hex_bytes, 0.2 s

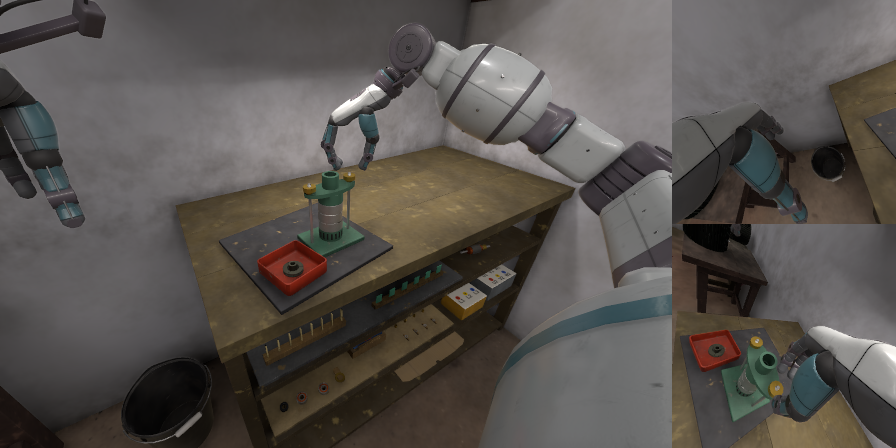R 33 236 654, 0 100 -1, -98 0 21, 39, tips 21 28 153, 34 87 154, 9 88 154. L -361 165 330, 0 100 0, 79 0 -61, 119, tips 22 14 152, 30 -130 154, 6 -130 154. Camera 447, 0 53 85, 100 0 0

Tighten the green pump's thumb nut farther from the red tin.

7FB7FA807800800800AB1800800800800800800800800800800800800800800800000800800800800800800800800800
